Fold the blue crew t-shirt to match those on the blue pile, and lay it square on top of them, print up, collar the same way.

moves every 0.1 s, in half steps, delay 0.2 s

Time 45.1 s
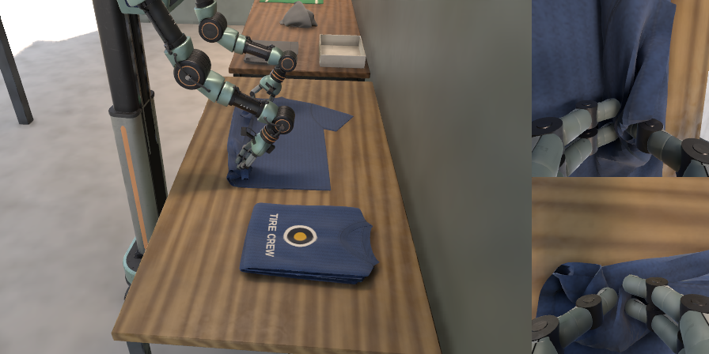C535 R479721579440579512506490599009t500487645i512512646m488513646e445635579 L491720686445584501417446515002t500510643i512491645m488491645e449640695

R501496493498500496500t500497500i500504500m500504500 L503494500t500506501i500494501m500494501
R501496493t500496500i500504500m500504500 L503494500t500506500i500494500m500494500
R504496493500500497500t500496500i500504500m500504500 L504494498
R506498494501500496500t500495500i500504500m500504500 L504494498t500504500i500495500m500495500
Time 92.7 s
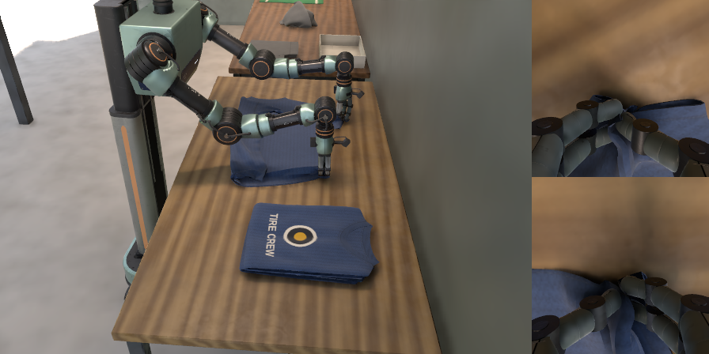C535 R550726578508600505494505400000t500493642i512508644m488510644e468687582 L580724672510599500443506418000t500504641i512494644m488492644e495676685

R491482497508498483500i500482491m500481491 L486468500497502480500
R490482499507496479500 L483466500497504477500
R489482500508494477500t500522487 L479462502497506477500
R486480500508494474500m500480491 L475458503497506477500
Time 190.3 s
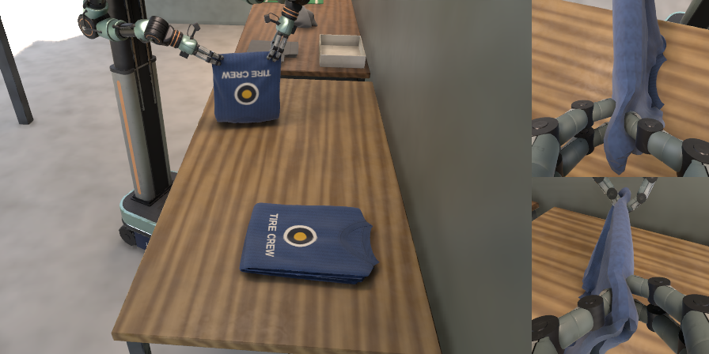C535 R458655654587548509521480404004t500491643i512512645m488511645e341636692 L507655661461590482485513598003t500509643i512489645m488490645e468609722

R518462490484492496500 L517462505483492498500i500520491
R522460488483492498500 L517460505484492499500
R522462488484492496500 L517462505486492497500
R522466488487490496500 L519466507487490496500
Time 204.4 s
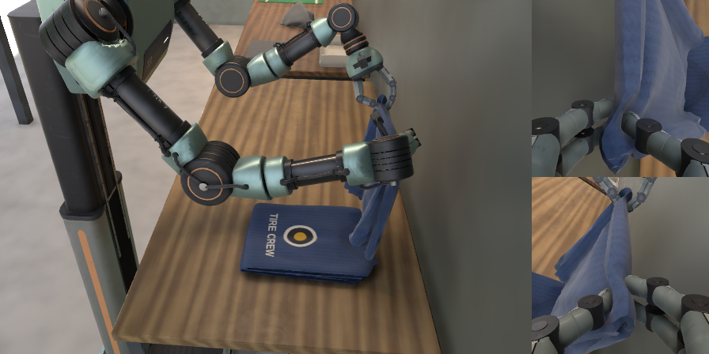C535 R570631462530543585582443499003t500490643i512510645m488510645e475621424 L574631511543578455415552507002t500508642i512489645m488489645e479625543

R531504494 L530504492
R528504494 L527504495
R521506495 L523504497
R515508495 L517508497
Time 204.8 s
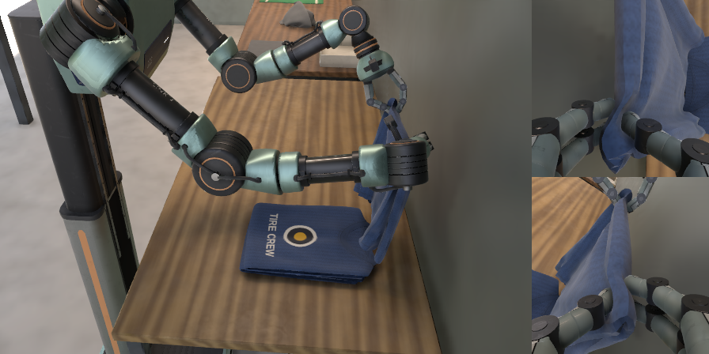C535 R577633461530542585582443499003t500490643i512510645m488510645e481615425 L580633509543578455414551507002t500508642i512489645m488489645e483622544

R513508498 L514508497
R513510498 L511512497
R510516498 L510516498
R506516497 L508518500
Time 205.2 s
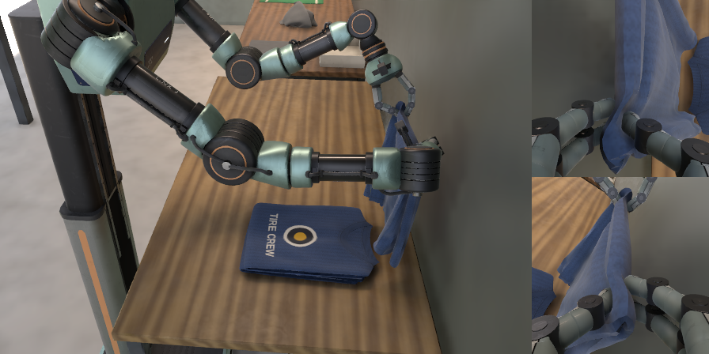C535 R582635460530542586582443499003t500490643i512510645m488510645e486608425 L585635508543578455415551507002t500508642i512489645m488489645e486619544

R500516500 L504516501
R496518502500500497500 L497518500
R493520502 L493520502500500497500
R489522500500500497500 L490522502
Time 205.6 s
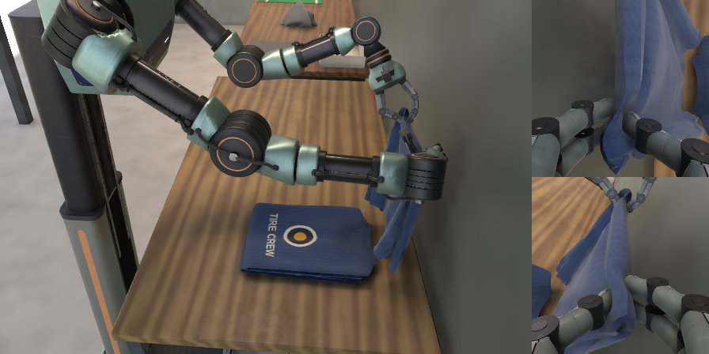C535 R584639459530542585582443499003t500490643i512510645m488510645e488606425 L588639508543578455415552507002t500508642i512489645m488489645e486619544

R487522502 L487524502500500497500
R484524502499500499500 L484524502500500497500
R482522502500500497500 L483524503500500497500
R480520503498500496500 L483520503500500497500
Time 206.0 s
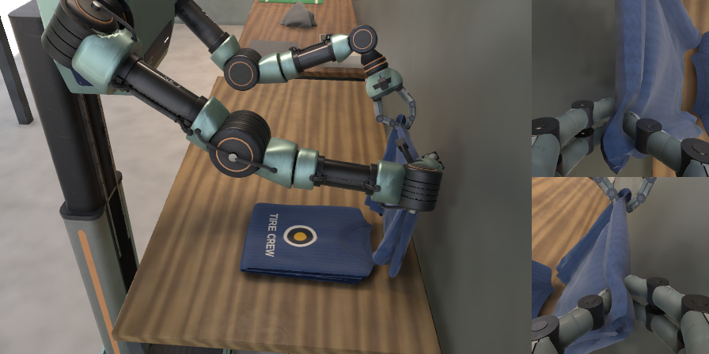C535 R583645459531542586581442499003t500490643i512510645m488510645e487607425 L586644508545577455416553507002t500508642i512489645m488489645e483622544

R479516502 L483518503500500497500
R477512503500500497500 L480512503497500497500
R475508503500500497500 L476510502497502497500
R470508505498500496500 L472508503497504497500
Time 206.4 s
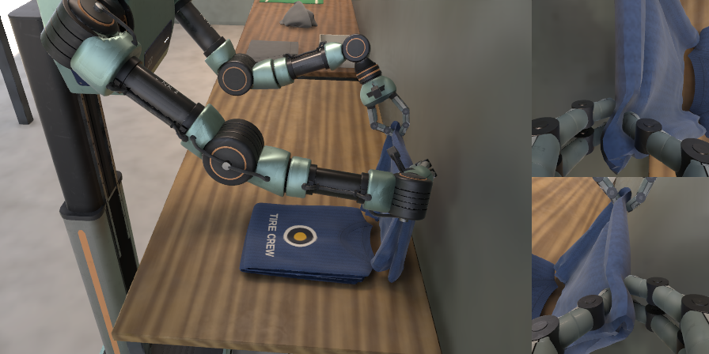C535 R580649459531542585580440500003t500490643i512510645m488510645e484611425 L584649508546577455416554507002t500508642i512489645m488489645e480625544

R466504504500500494500 L468508505496504499500
R463504504 L463506506
R460504504500500497500 L462504505496502499500
R456502505500500497500 L459502505496504499500
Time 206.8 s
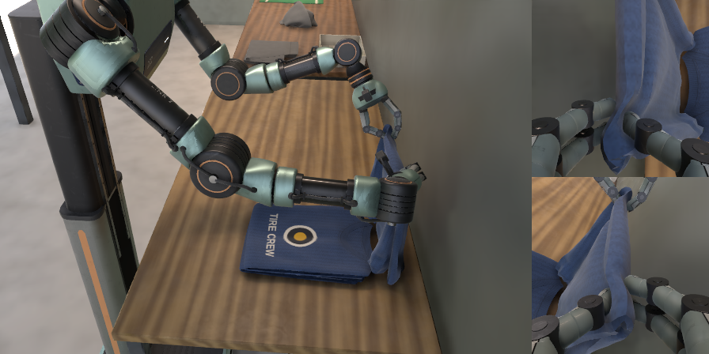C535 R575651460533541585579438500003t500490643i512510645m488510645e477619425 L579651509546575452417556508002t500508642i512489645m488489645e475629545

R456502505501500496500 L459502505
R472498503 L472500503499502499500
hold
R499498501500498500500
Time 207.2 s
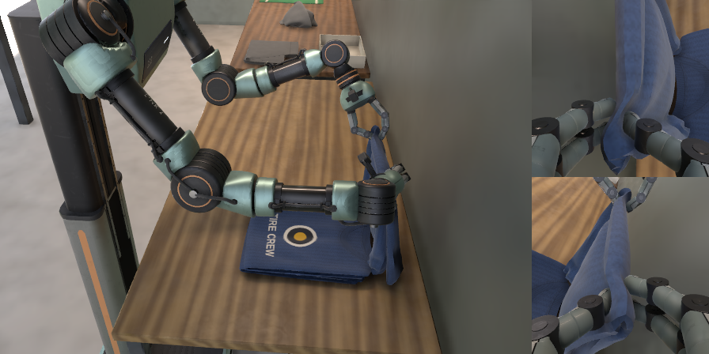C535 R567652461534540585577436499003t500490643i512510645m488510645e468627424 L571652509546573450418557508002t500508642i512489645m488489645e468633546

hold
hold
hold
hold
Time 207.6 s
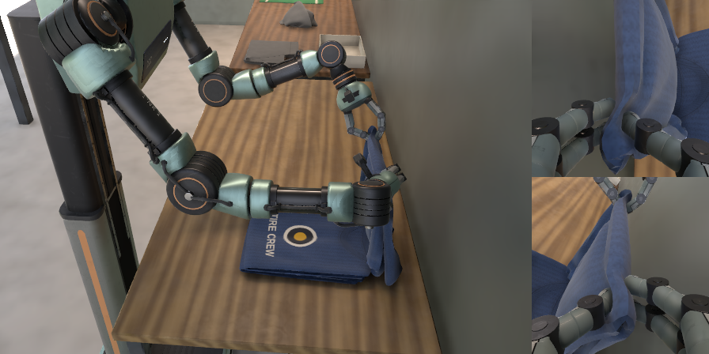C535 R566652461533540585577436500003t500490643i512510645m488510645e468627424 L570652509546573449418557508002t500508642i512489645m488489645e467634546

R494494500
R494494500 L496496502
hold
hold
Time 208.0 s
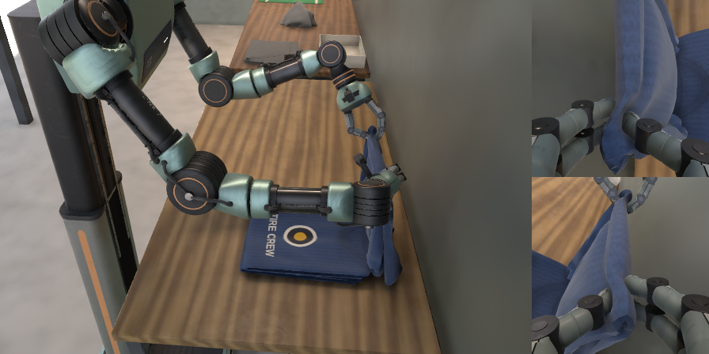C535 R566652461533540585577436500003t500490643i512510645m488510645e467627424 L570652509546573449418557508002t500508642i512489645m488489645e467634546

hold
hold
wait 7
R489500503500500497500 L489498503499502499500
R480502503498500496500 L480500503494504497500
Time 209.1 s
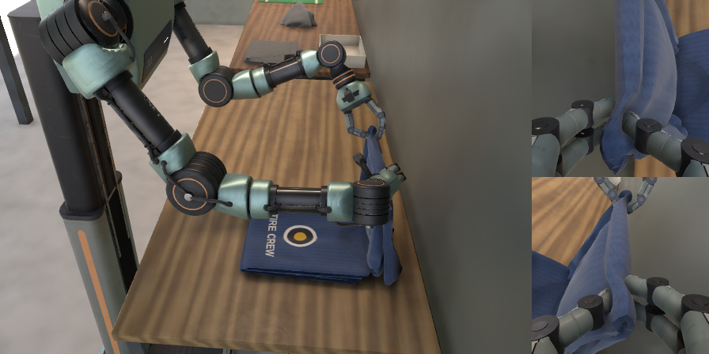C535 R566652461533540585577436500003t500490643i512510645m488510645e467627424 L570652509546573449418557508002t500508642i512489645m488489645e467634546

R473504502497502494500 L473502505494504497500
R473502502498502493500 L470502505494504497500
R469504503500500494500 L468504505494504494500
R469506503500498494500 L468506505494502492500
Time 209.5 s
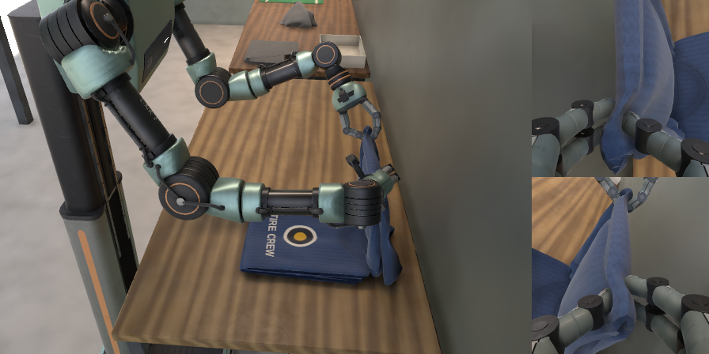C535 R562653461536540585575433500003t500490643i512510645m488510645e462631424 L565653510546570446419559508002t500508642i512489645m488489645e463636548

R466508504500500492500 L466508504494502492500
R463508504500500492500 L463508504494502492500
R460508504500500492500 L462510505497502492500
R460510504498500493500 L459512505496502490500
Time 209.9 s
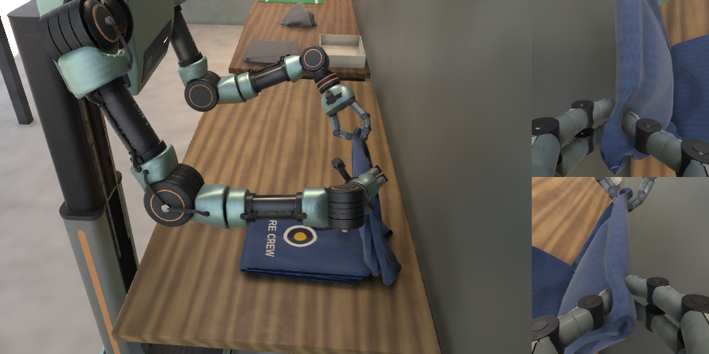C535 R556655461537538585572430500003t500490643i512510645m488510645e456634423 L560654510548566443422563507002t500508642i512489645m488489645e456639549

R459512505498500493500 L459514505496502490500
R462514505500498492500 L461516506496502490500
R462516505500498492500 L462518505496502490500
R460520504500500492500 L460520504497500492500
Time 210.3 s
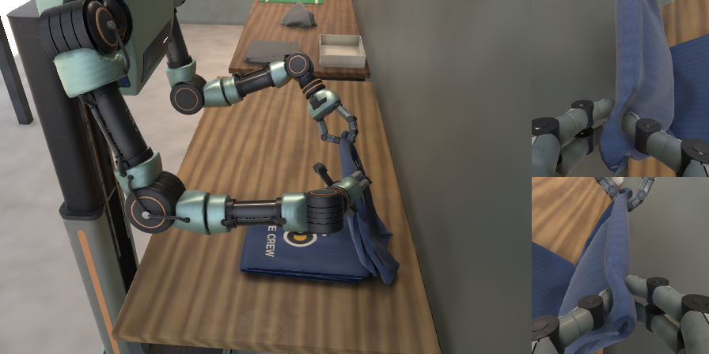C535 R548657462539537584568427500002t500490643i512510645m488510645e447637423 L552657511552561440427568507002t500508642i512489645m488489645e446642550

R460524504498500490500 L460524504498500490500
R459526505500500489500 L459526505498500490500
R458530504500500489500 L459530505497500489500
R458532504498500490500 L459532505497500489500
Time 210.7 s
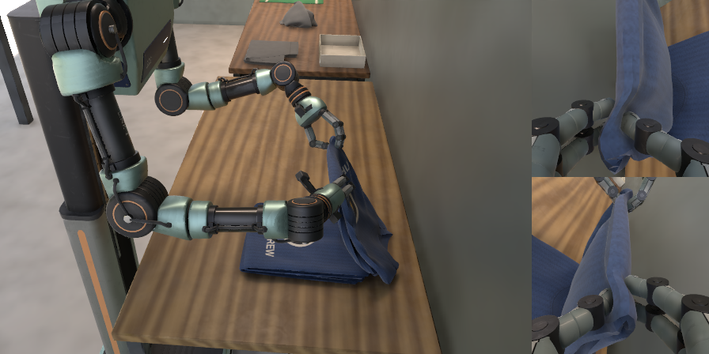C535 R541662463541535584563423501002t500490643i512510645m488510645e439640422 L544662511555557439432573506001t500507642i512489645m488489645e435643551

R462530505498500490500 L459532505498502490500
R462532505500500492500 L462532505498502490500
R463530504500500492500 L462532505498500490500
R463528504498500490500 L463530504498498490500
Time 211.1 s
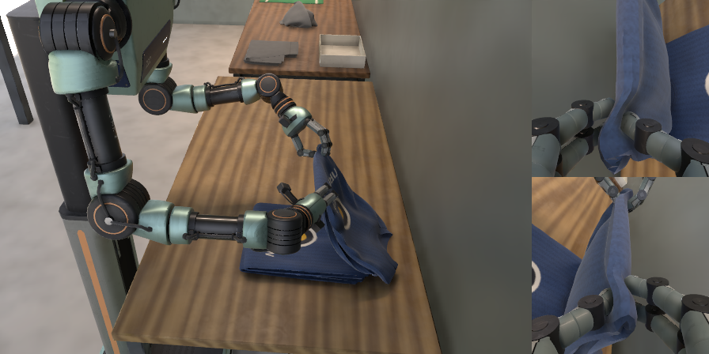C535 R533669463544532584557418501002t500491643i512510645m488510645e430641422 L536668512559552438437578505001t500507642i512489645m488489645e424643552

R463528504498500490500 L463530504498498490500
R463530504498500490500 L463528504500500489500
R463530504498500490500 L462530505500500489500
R466528504500500489500 L465530505498500490500
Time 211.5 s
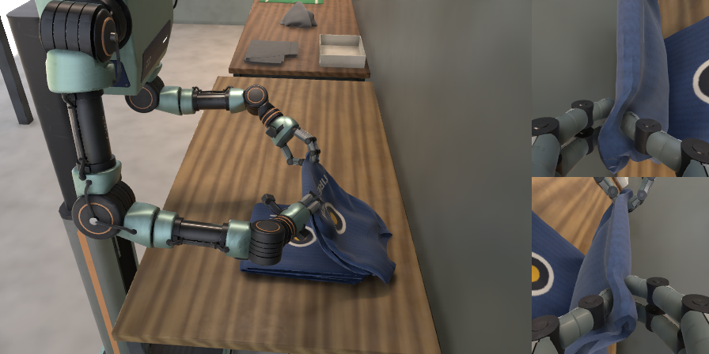C535 R526675464546530584552415502002t500491643i512510645m488510645e422642423 L529675513563547438443582504001t500507642i512489646m488489645e414642553

R469528503500498489500 L468528505498500490500
R469528503498500490500 L469528503498498490500
R470526505498500493500 L469528503498498490500
R469528503498500493500 L470528502500498492500
